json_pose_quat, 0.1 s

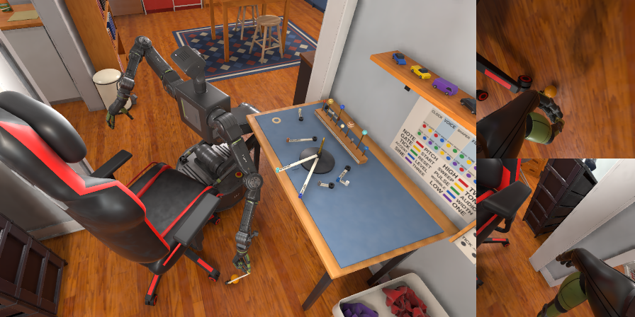R 380 -290 667, 0 0 -100, 100 0 0, 96, tips 15 -12 123, 21 106 124, 4 106 125, -13 107 122, -28 104 102. L 285 658 161, 17 78 -60, -23 62 75, 3, tips 17 -41 123, 25 -59 125, 6 -58 124, -10 -43 56, -22 -42 51. Base. Camera 648 992 1604, -45 -50 -74, -74 67 -1
{"right": {"position": [0.380, -0.290, 0.667], "rotation": [0.000, 0.707, 0.707, 0.002], "gripper": 0.096, "thumb": [0.015, -0.012, 0.123], "index": [0.021, 0.106, 0.124], "middle": [0.004, 0.106, 0.125], "ring": [-0.013, 0.107, 0.122], "little": [-0.028, 0.104, 0.102]}, "left": {"position": [0.285, 0.658, 0.161], "rotation": [0.125, -0.067, 0.892, 0.428], "gripper": 0.003, "thumb": [0.017, -0.041, 0.123], "index": [0.025, -0.059, 0.125], "middle": [0.006, -0.058, 0.124], "ring": [-0.010, -0.043, 0.056], "little": [-0.022, -0.042, 0.051]}, "base": [0.000, 0.000, 0.000]}

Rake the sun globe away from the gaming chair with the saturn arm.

{"left": {"position": [0.271, 0.654, 0.156], "rotation": [0.108, -0.106, 0.900, 0.409], "gripper": 0.000, "thumb": [0.017, -0.061, 0.114], "index": [0.022, -0.048, 0.121], "middle": [0.005, -0.048, 0.119], "little": [-0.021, -0.042, 0.051]}}
